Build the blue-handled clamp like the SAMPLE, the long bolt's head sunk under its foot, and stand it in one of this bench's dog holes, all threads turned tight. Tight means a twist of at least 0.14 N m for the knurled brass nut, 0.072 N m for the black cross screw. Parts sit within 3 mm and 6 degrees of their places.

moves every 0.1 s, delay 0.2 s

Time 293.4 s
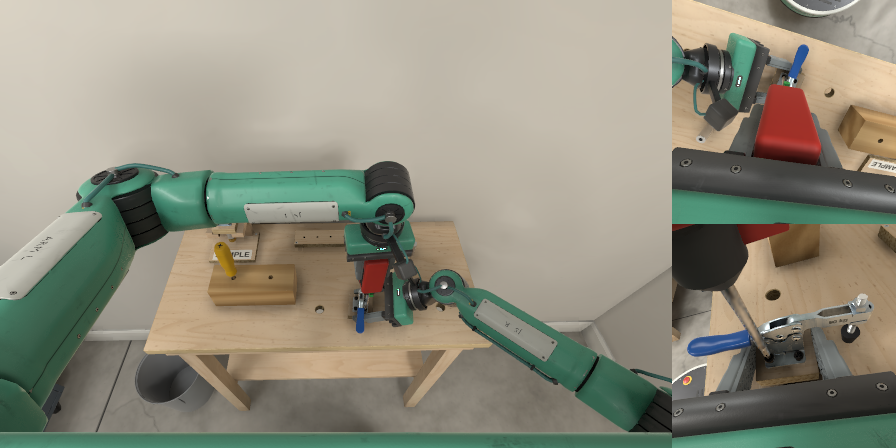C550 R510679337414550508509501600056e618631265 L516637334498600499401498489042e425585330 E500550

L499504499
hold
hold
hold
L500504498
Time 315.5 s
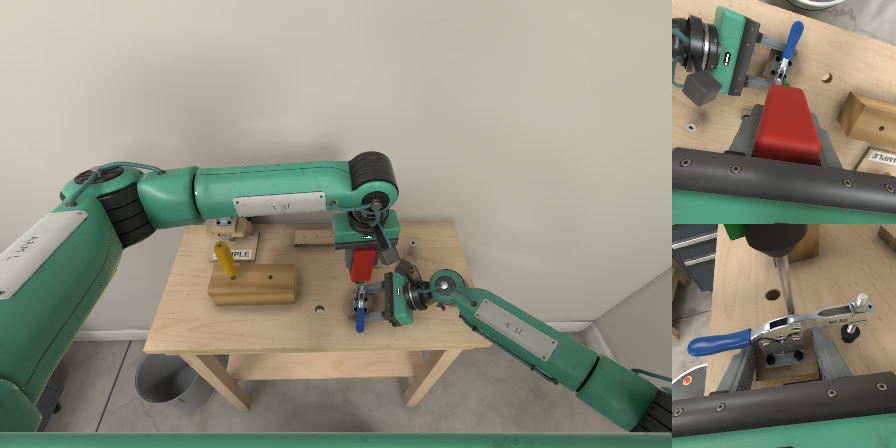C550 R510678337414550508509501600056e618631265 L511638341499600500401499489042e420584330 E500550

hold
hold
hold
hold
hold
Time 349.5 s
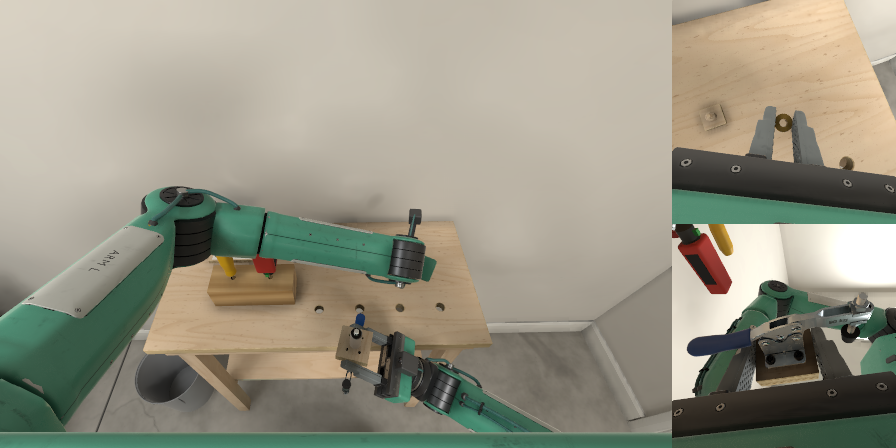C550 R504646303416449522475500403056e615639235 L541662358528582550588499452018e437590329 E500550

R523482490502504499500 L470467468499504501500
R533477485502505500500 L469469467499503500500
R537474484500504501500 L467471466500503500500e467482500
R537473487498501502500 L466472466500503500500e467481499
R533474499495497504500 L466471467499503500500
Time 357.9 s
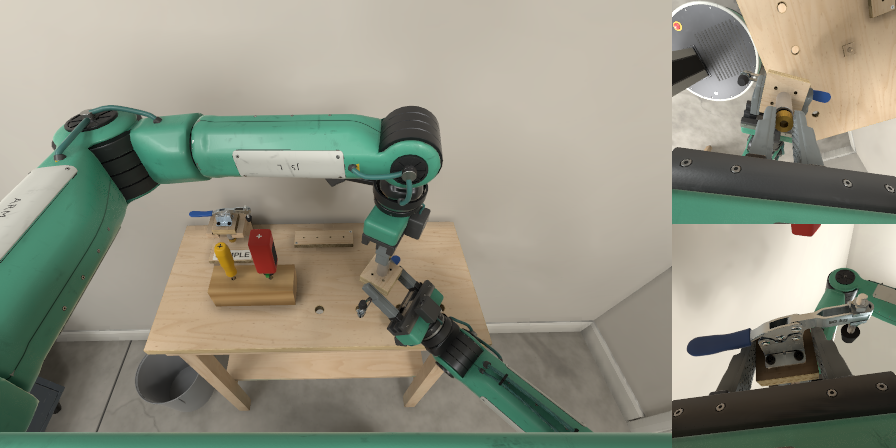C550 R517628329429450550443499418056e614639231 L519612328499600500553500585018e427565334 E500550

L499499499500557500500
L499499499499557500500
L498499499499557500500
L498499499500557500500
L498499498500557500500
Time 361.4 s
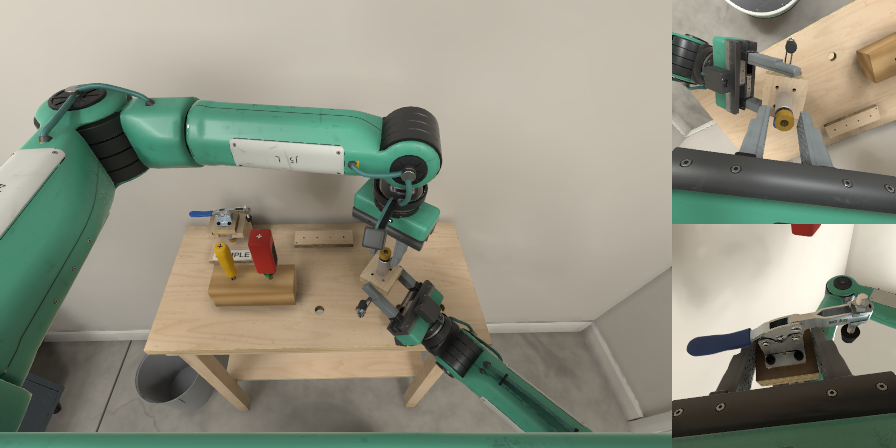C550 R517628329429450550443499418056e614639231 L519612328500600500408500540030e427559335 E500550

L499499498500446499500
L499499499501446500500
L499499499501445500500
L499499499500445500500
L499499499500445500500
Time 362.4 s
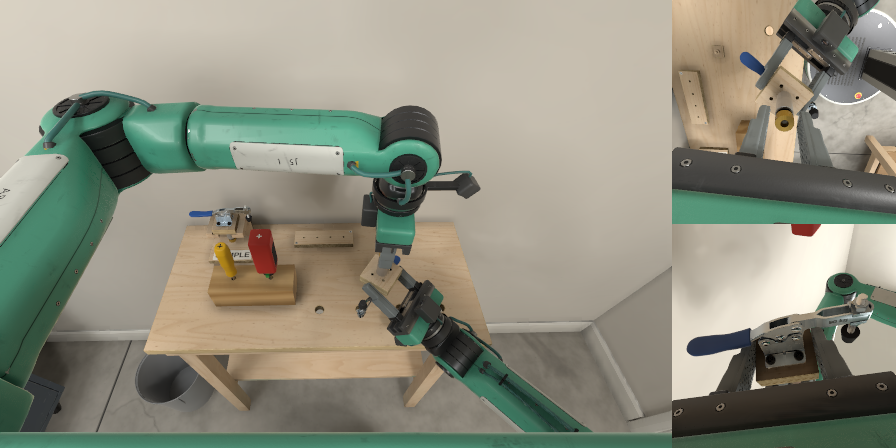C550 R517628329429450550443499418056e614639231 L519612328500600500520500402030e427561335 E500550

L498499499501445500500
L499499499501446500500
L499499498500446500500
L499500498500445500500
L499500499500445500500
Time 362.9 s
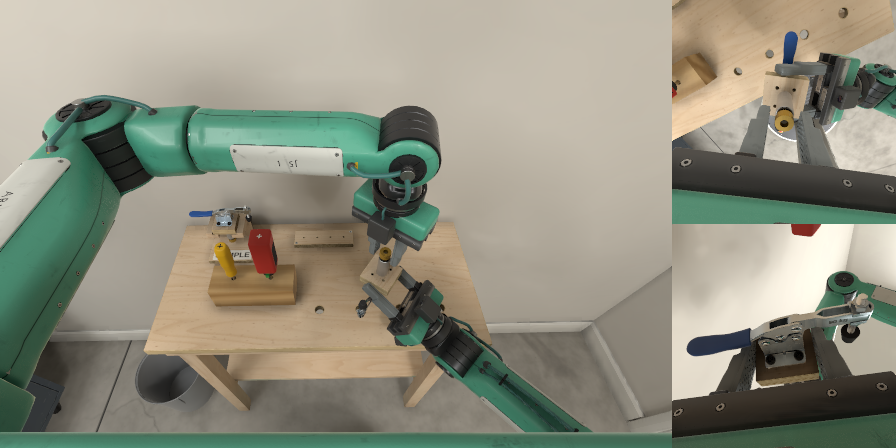C550 R517628329429450550443499418056e614639231 L519612328500600500591500458030e427563335 E500550

L499499499501445500500
L499499499501446500500
L499499498500446500500
L499499499500445500500
L499499499500449500471
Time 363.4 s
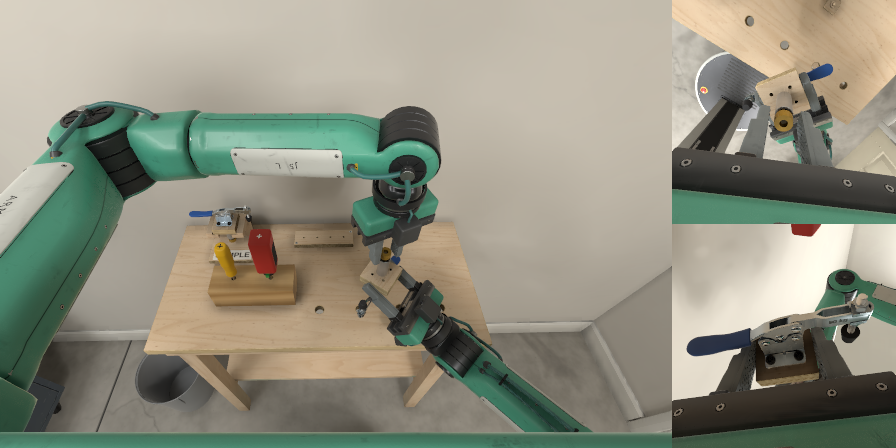C550 R517628329429450550443499418056e614639231 L519612328500600500582500557030e427565334 E500550

L499499499500469500500
L499499498500489500500
hold
hold
hold
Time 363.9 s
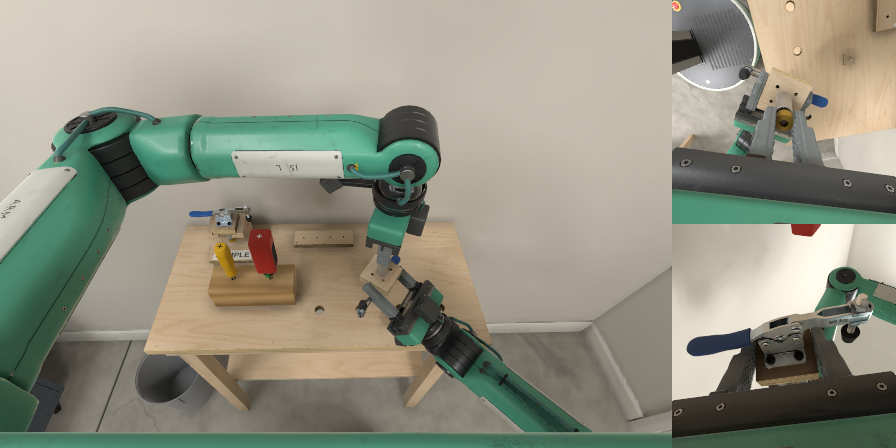C550 R517628329429450550443499418056e614639231 L519612328500600500535500594017e427566334 E500550

L498499499500523500500
L498499499500546500500
L499499499500554500500
L499499499500555500500
L499499499500555500500
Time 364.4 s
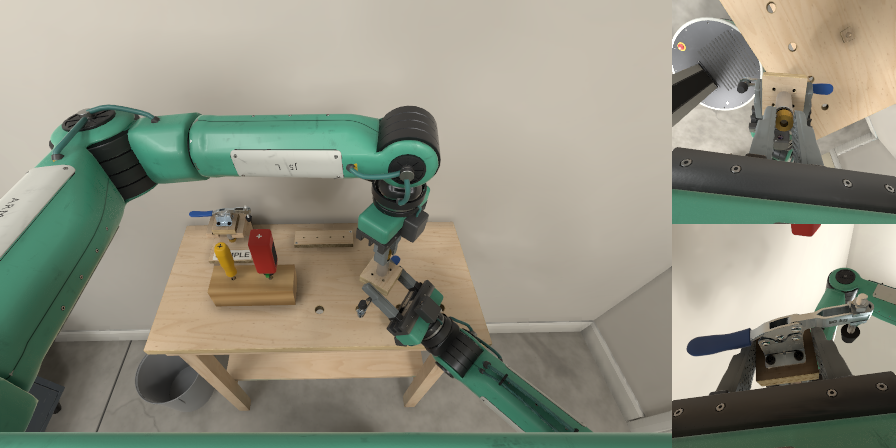C550 R517628329429450550443499418056e614639231 L519612328500600500579500561017e427565334 E500550

L498499499500554500500
L498499499500555500500
L498500499500555500500
L499500499500555500500
L499499499500554500500
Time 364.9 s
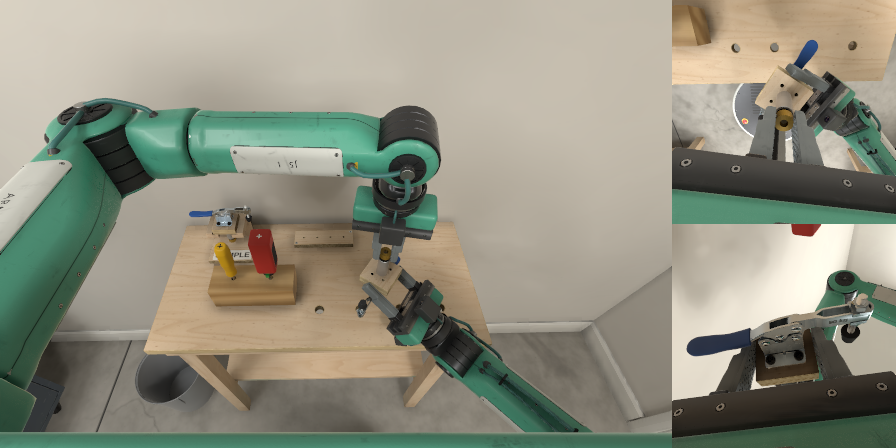C550 R517628329429450550443499418056e614639231 L519612328500600499593500462017e427563335 E500550

L499499499500554500500
L499499499500555500500
L499499499500555499500
L499499499500555499500
L499500499500555499500
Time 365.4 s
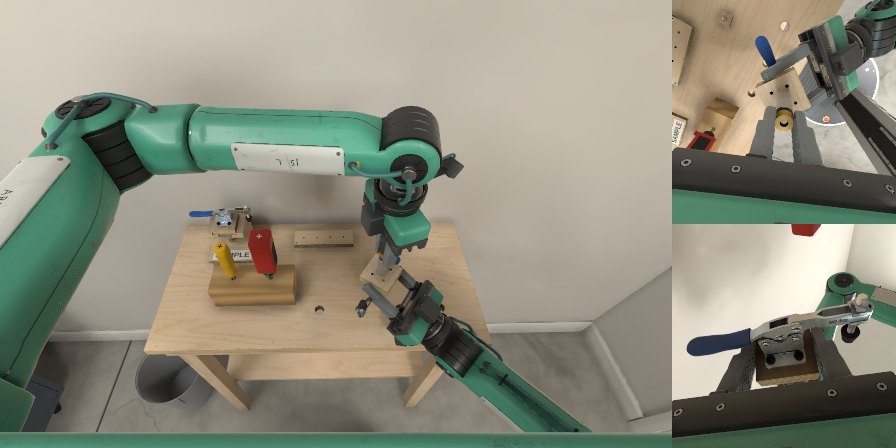C550 R517628329429450550443499418056e614639231 L519612328500600499514499401017e427561335 E500550

L499500499500554500500
L499499499500554499500
L499499499500555499500
L499499499500555499500
L499500498500555500500
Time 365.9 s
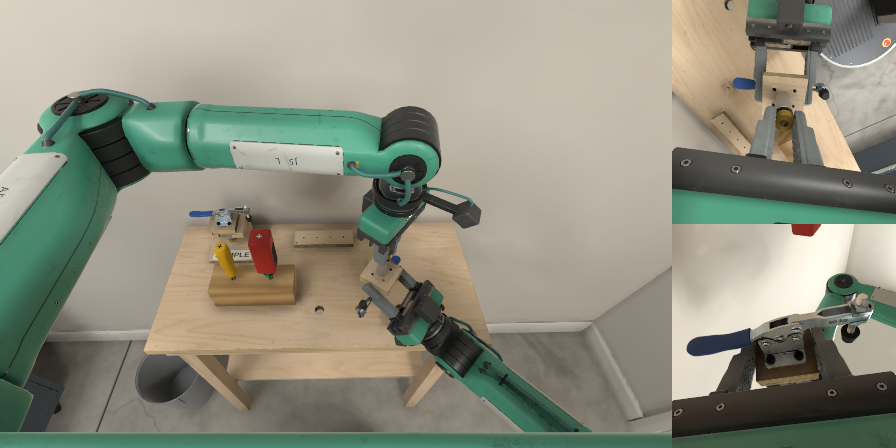C550 R517628329429450550443499418056e614639231 L519612328500600500422500438017e427560335 E500550

L499500498500554500500
L499499499500554499500
L499499499499555499500
L499499499499555500500
L499500498500555500500
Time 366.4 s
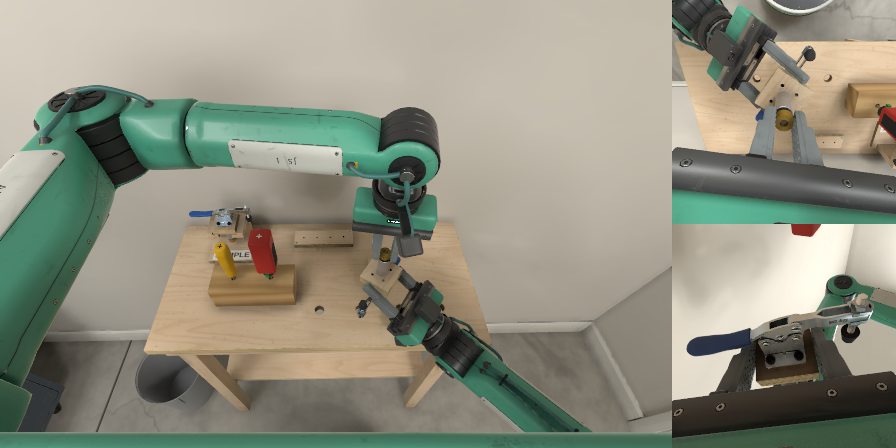C550 R517628329429450550443499418056e614639231 L519612328500600500407500536017e427559335 E500550

L499500498500555500500
L499499498500555500500
L499499498499551500512
L499499499499531500500
L499500499500511500500
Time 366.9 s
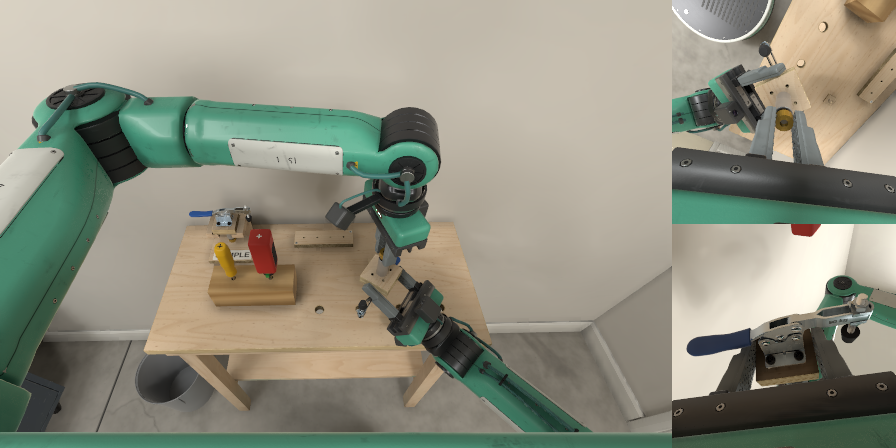C550 R517628329429450550443499418056e614639231 L519612328500600500482500598026e427558335 E500550

hold
L499499498500496500500
L499498499500476500500
L499499499500456500500
L498499499501447500500
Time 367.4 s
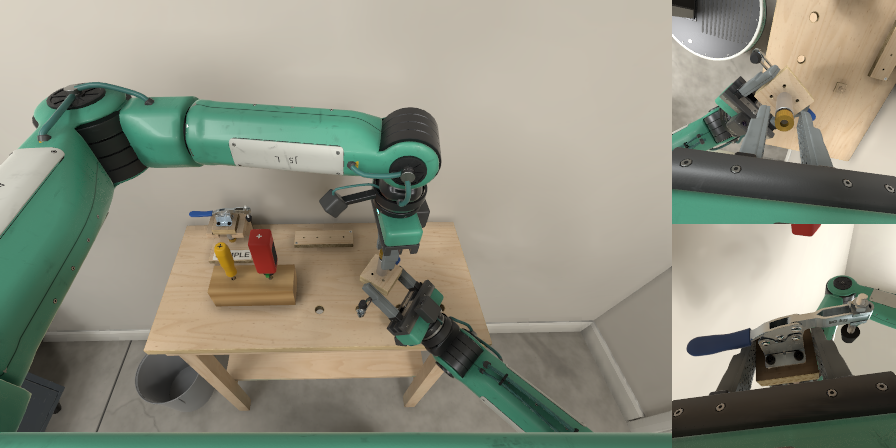C550 R517628329429450550443499418056e614639231 L519612328500600499477501597029e427558335 E500550

L498499499501445500500
L499498499500445500500
L499498499500445500500
L499499499501446500500
L499499498501446500500
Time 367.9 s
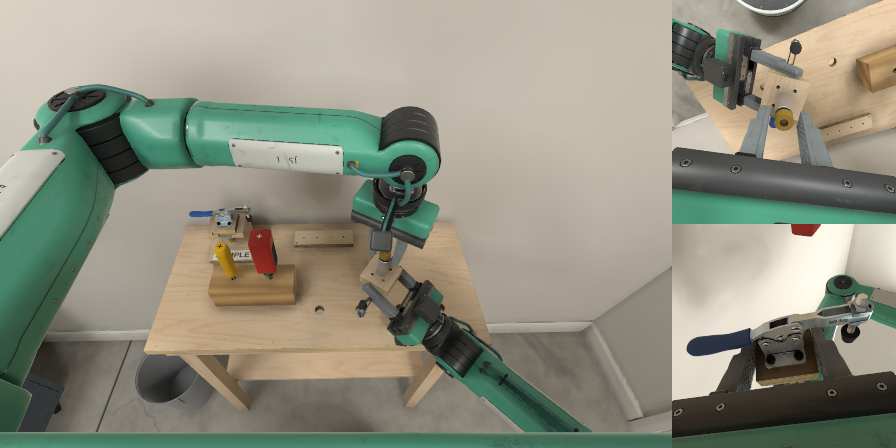C550 R517628329429450550443499418056e614639231 L519612328500600499405500530029e427559335 E500550

L499499498500445500500
L499499499500445500500
L499500499501445500500
L499500499501446500500
L498499498500446500500
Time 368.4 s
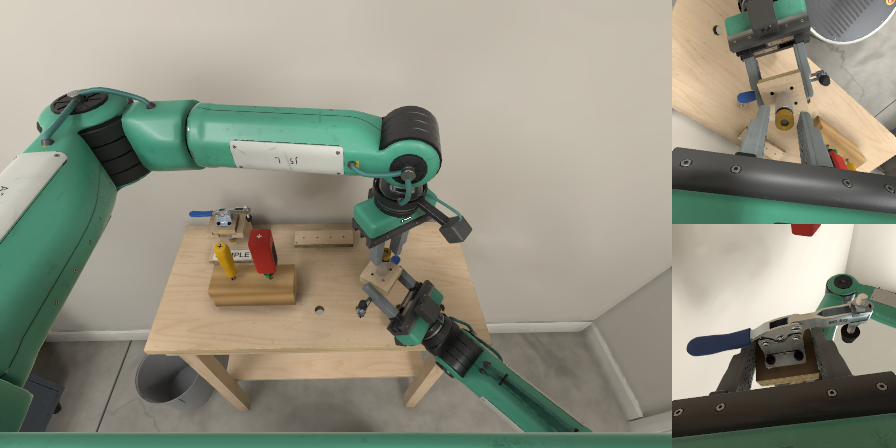C550 R517628329429450550443499418056e614639231 L519612328500600500426500433029e427560335 E500550

L498499499500445500500
L499499499501445500500
L499499499501446500500
L499499498501446500500
L499499499501445500500
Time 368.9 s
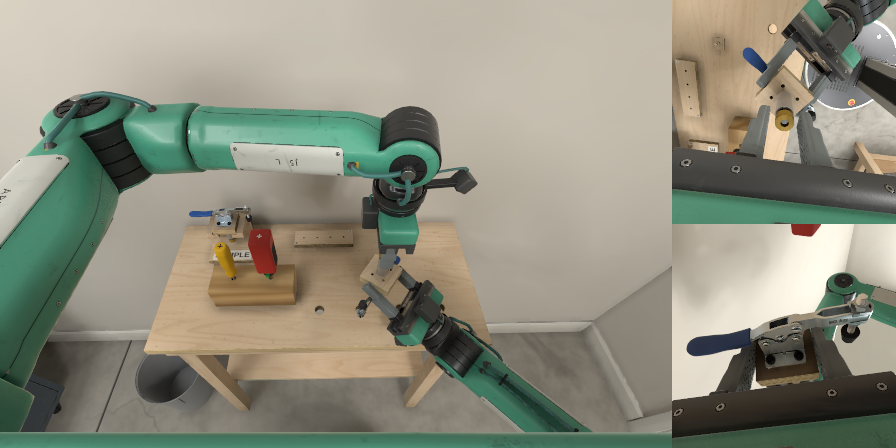C550 R517628329429450550443499418056e614639231 L519612328500600500520500402029e427561335 E500550

L499499499500445500500
L499499498500445500500
L499499498501445500500
L499499499501446500500
L499499499500446500500
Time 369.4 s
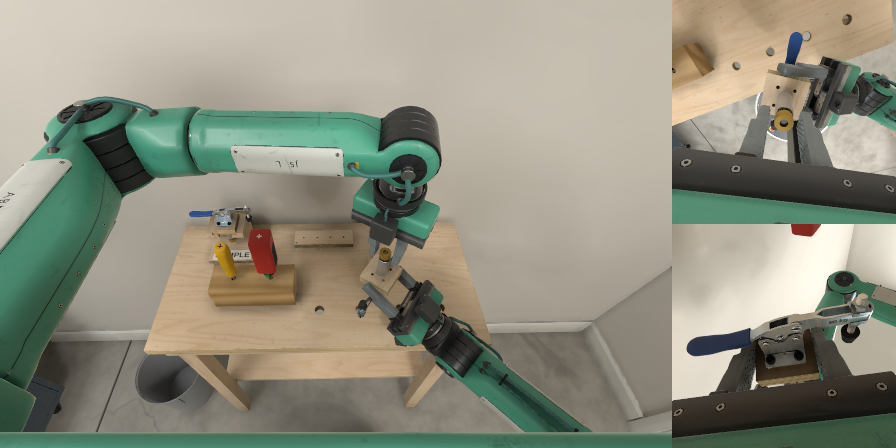C550 R517628329429450550443499418056e614639231 L519612328500600500595500469029e427563335 E500550

L499499499500445500500
L499500499501445500500
L499499499501446500500e501502500
L499499498500446500500
L499499498500449500471
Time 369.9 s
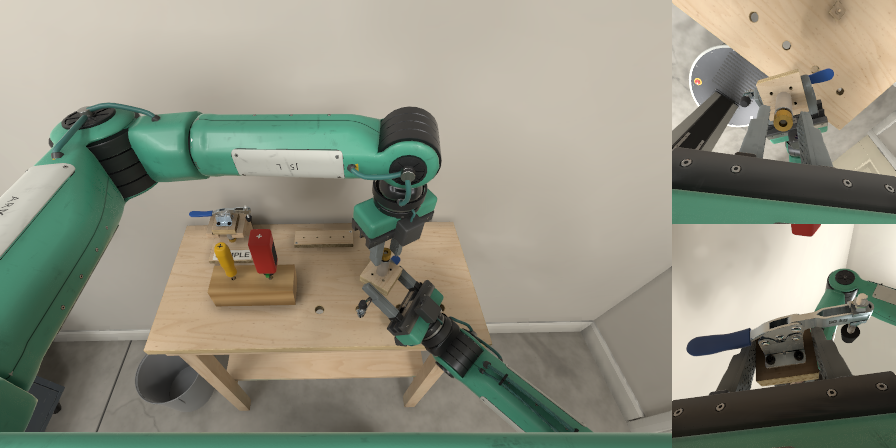C550 R517627329429450550443499418056e614639231 L519612328500600500575500566029e427564335 E500550

L498499499500468500500
L498499499500489500500
hold
hold
hold
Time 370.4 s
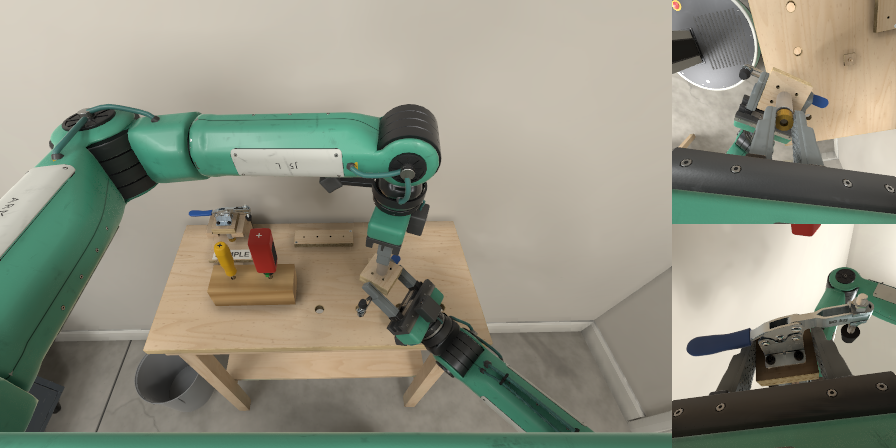C550 R517627329429450550443499418056e614639231 L519611328500600499535501594017e427565334 E500550

L499499499500523500500
L499499499500546500500
L499499499500554500500
L499499499500555500500
L499499499500555500500
L498499499500555500500
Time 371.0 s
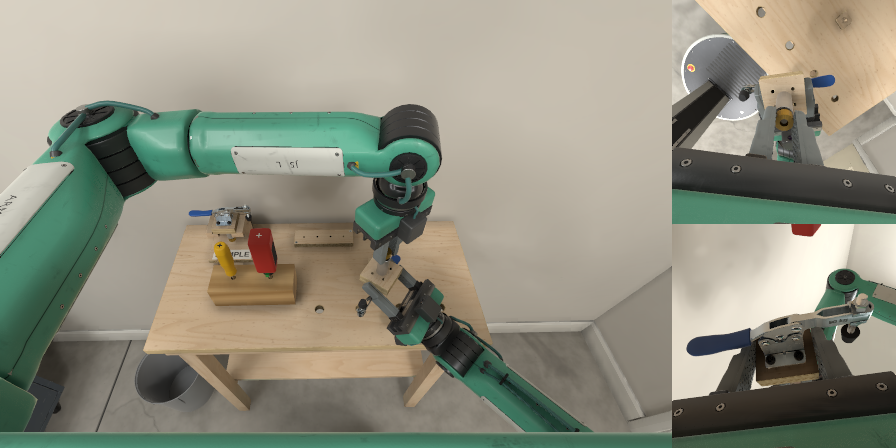C550 R517627329429450550443499418056e614639231 L519611328500600499594501534017e427564335 E500550

L498499499500555499500
L499499499500554499500
L499499499500554500500
L499499499500555500500
L499499499500555499500
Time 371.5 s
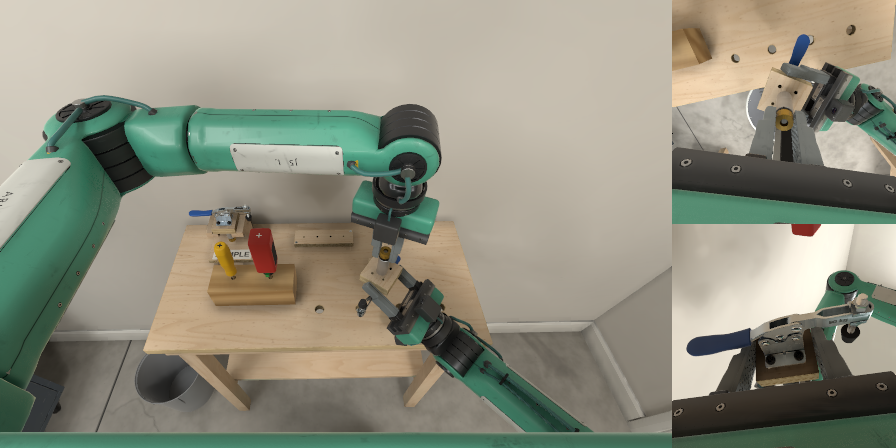C550 R517627329429450550443499418056e614639231 L519611328499600499583500444017e427562335 E500550

L499499499500555499500
L499499499500555499500
L499499498500555499500
L499499498500554499500
L499499499500554500500
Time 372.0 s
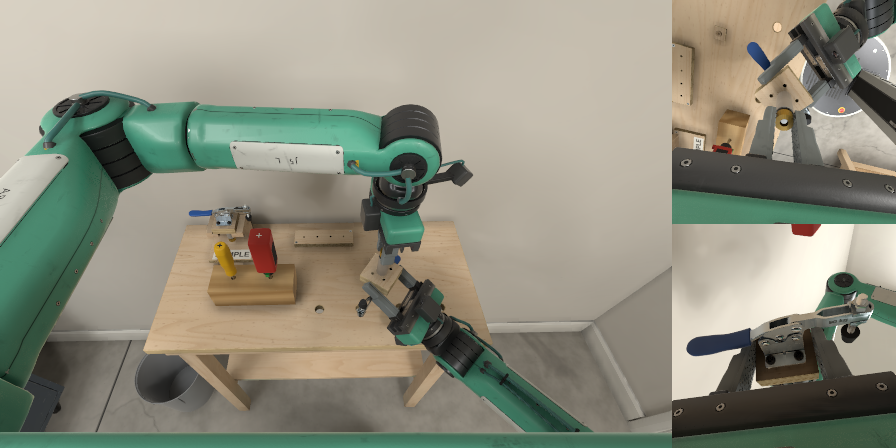C550 R517627329429450550443499418056e614639231 L519611328500600500493500400017e427560335 E500550

L499500499500555500500
L499500499500555500500
L499499499499555500500
L499499498499555500500
L499499498500554499500
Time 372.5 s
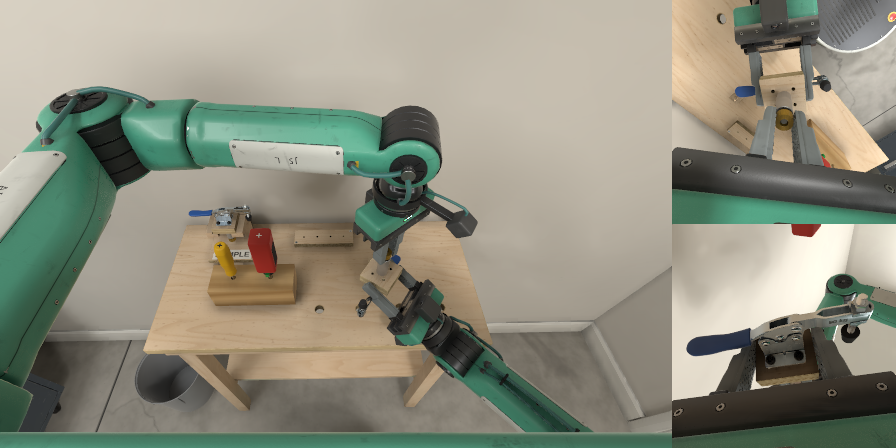C550 R517627329429450550443499418056e614639231 L519611328500600500406499465017e427559335 E500550

L499500498500554499500
L499500499499555500500
L499499499499555500500
L499499499500555500500
L499500498500555500500
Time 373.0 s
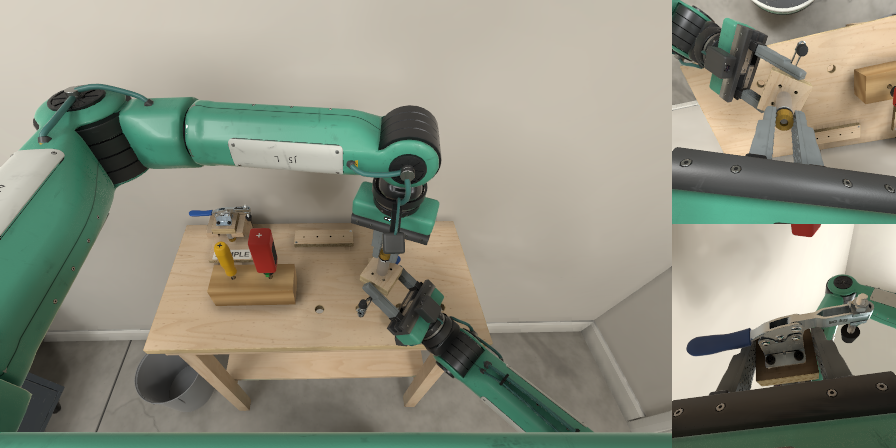C550 R517627329429450550443499418056e614639231 L519611328500600500416500555017e427558335 E500550

L498500498500555500500
L498500498500551500512
L499500499500531500500
L499499499500511500500
hold
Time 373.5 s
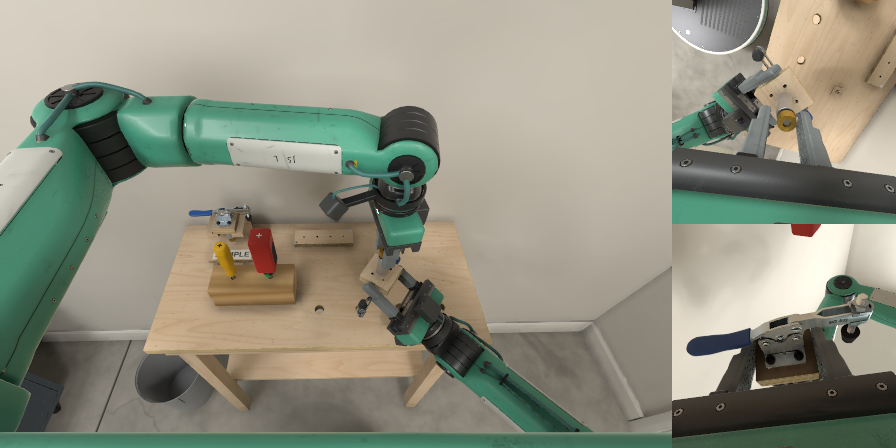C550 R517627329429450550443499418056e614639231 L519612328500600500490500600029e427558335 E500550

L499499499500496500500
L499499499500476500500
L499498498500456500500
L499498498500447500500
L499499499500446500500
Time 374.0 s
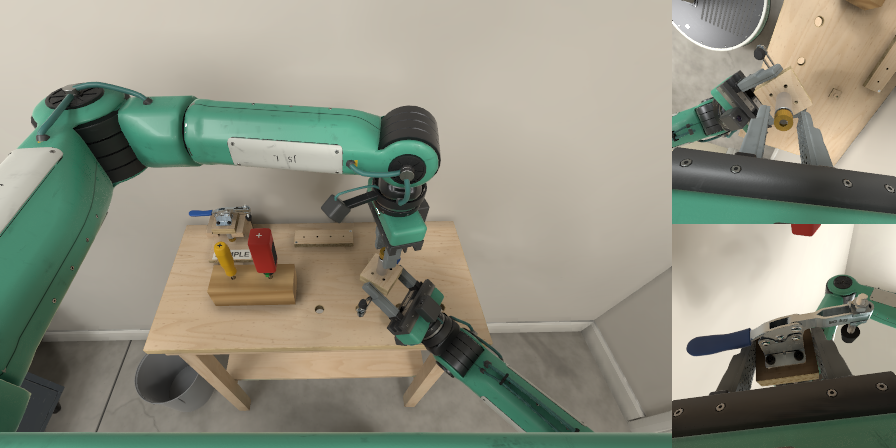C550 R517627329429450550443499418056e614639231 L519611328500600500458500591029e427558335 E500550

L499499499500445500500
L499498499500445500500
L498498499501445500500
L498499499501445500500
L499499499500446500500
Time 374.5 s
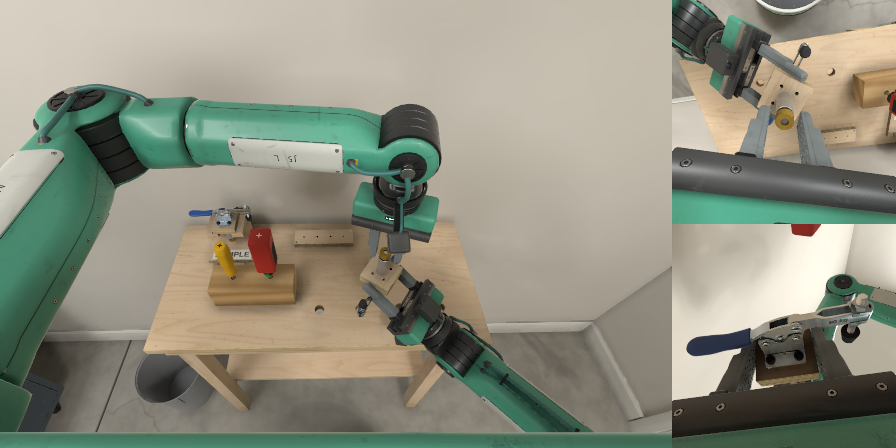C550 R517627329429450550443499418056e614639231 L519611328500600500400500510029e427559335 E500550

L499499499500446500500
L499500498500445500500
L499500498500445500500
L499499499501446500500
L499499499501446500500
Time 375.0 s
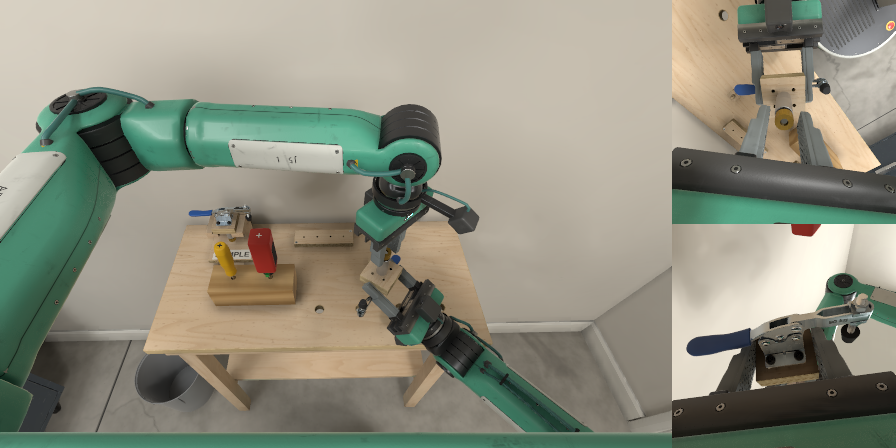C550 R517627329429450550443499418056e614639231 L519611328500600499441499419029e427560335 E500550

L499499499500445500500
L499499499500445500500
L499499499501445500500
L499499498501446500500
L498499498500446500500
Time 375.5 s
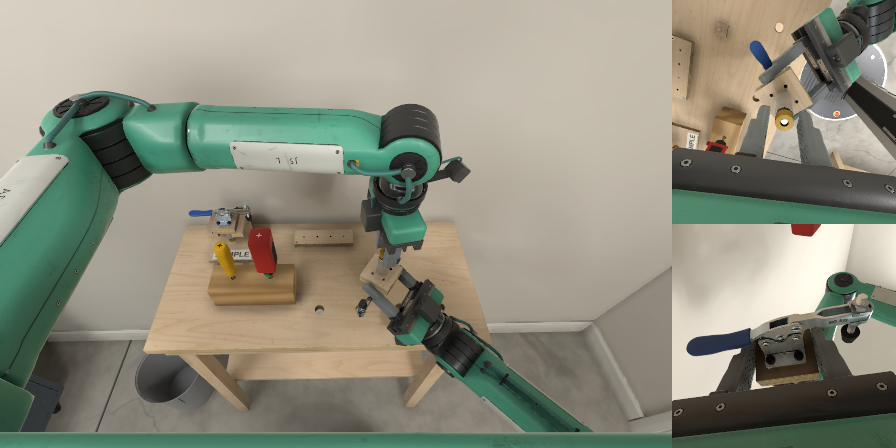C550 R517627329429450550443499418056e614639231 L519611328500600500540500409029e427561335 E500550

L498499499500445500500
L499499499501445500500
L499499499501445500500e501499500
L499499498500445500500
L499499498500446500500
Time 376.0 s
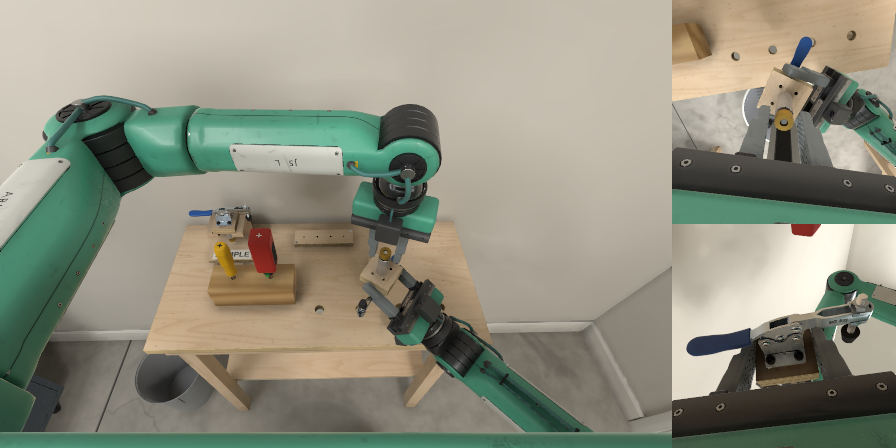C550 R517627329429450550443499418056e614639231 L519611328500600500599500489029e427562335 E500550

L499499499500446500500
L499499499500445500500
L499500499500445500500
L499499499500449500471
L499499499500469500500
